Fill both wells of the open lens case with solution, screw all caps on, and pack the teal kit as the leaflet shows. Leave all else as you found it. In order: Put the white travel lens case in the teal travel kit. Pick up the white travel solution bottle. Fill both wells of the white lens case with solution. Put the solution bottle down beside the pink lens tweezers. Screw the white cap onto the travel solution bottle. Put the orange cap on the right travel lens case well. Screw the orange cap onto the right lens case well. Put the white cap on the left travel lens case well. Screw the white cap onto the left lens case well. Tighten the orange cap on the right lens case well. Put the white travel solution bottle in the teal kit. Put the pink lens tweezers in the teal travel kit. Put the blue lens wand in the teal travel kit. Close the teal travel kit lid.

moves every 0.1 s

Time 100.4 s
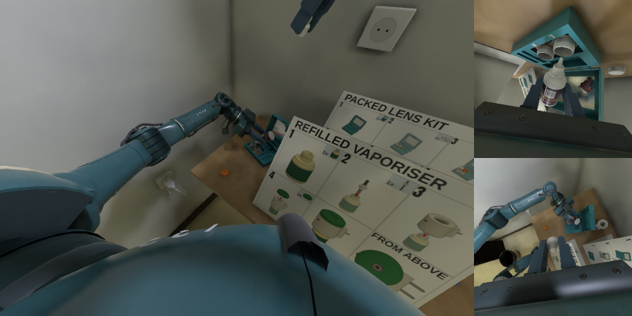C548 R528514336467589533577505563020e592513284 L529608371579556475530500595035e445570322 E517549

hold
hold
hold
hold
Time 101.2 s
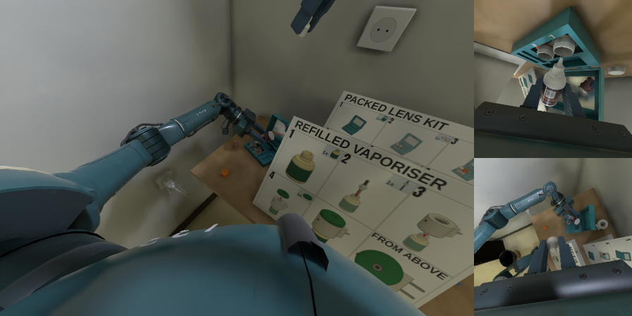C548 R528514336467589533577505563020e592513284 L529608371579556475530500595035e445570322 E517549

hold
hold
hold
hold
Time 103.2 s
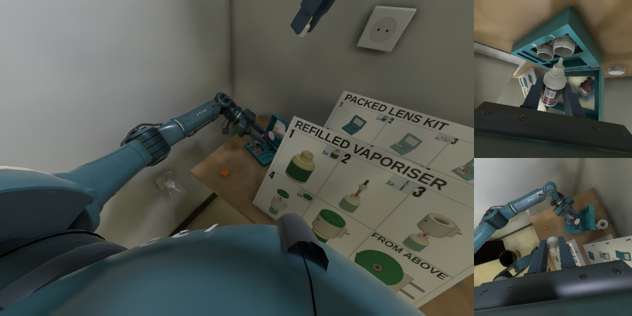C548 R528514336467589533577505563020e592513284 L529608371579556475530500595035e445570322 E517549

hold
hold
hold
hold
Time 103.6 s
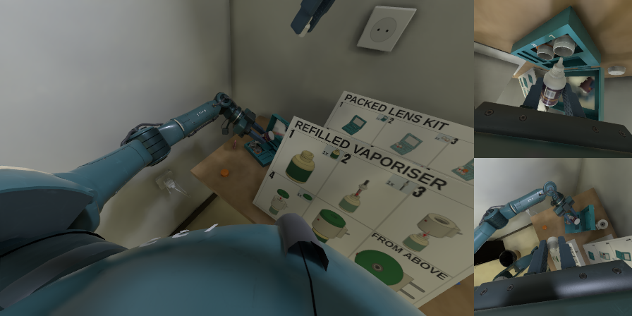C548 R528514336467589533577505563020e592513284 L529608371579556475530500595035e445570322 E517549

hold
hold
hold
hold
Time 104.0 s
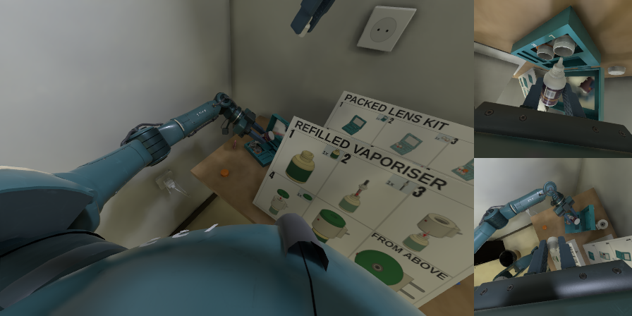C548 R528514336467589533577505563020e592513284 L529608371579556475530500595035e445570322 E517549

hold
hold
hold
hold
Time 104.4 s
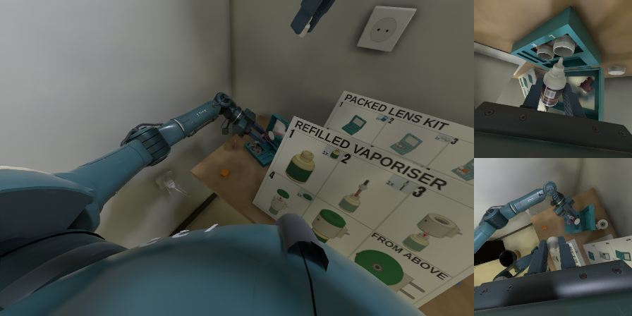C548 R528514336467589533577505563020e592513284 L529608371579556475530500595035e445570322 E517549

L500500500500500500490
hold
hold
hold
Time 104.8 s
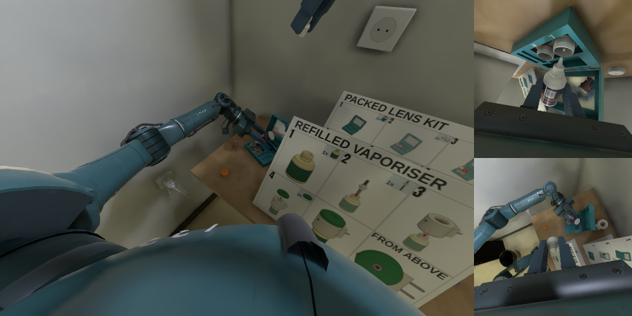C548 R528514336467589533577505563020e592513284 L529608371579556475530500595035e445570322 E517549

hold
hold
hold
hold
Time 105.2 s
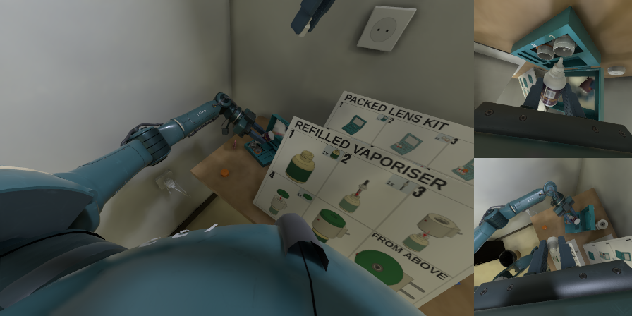C548 R528514336467589533577505563020e592513284 L529608371579556475530500595035e445570322 E517549

hold
hold
hold
hold
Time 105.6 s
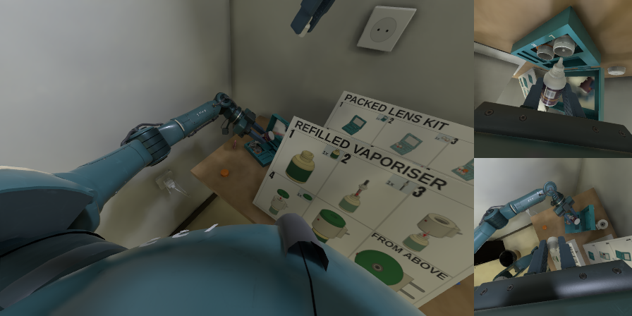C548 R528514336467589533577505563020e592513284 L529608371579556475530500595035e445570322 E517549

hold
hold
hold
hold
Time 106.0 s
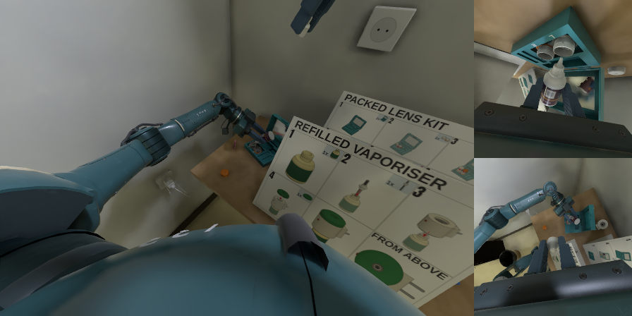C548 R528514336467589533577505563020e592513284 L529608371579556475530500595035e445570322 E517549

hold
hold
hold
hold
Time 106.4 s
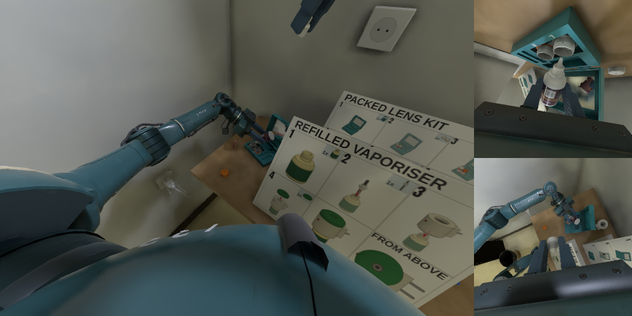C548 R528514336467589533577505563020e592513284 L529608371579556475530500595035e445570322 E517549

hold
hold
L500500500500500500508
hold
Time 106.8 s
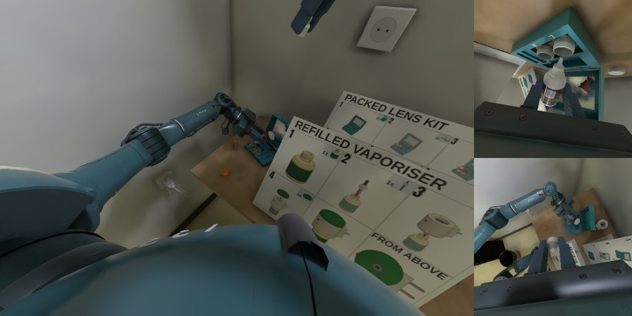C548 R528514336467589533577505563020e592513284 L529608371579556475530500595035e445570322 E517549

hold
hold
L500499500
hold
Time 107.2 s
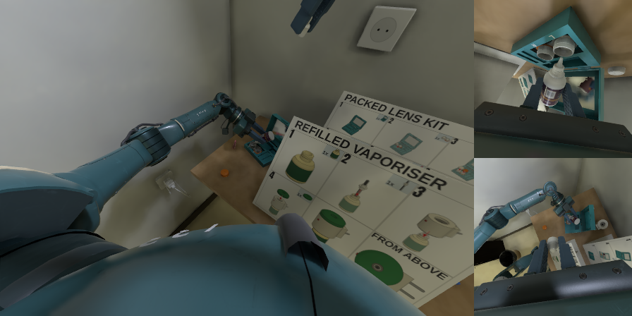C548 R528514336467589533577505563020e592513284 L529608371579556475530500595035e445569322 E517549

hold
hold
hold
L500500500500500500490
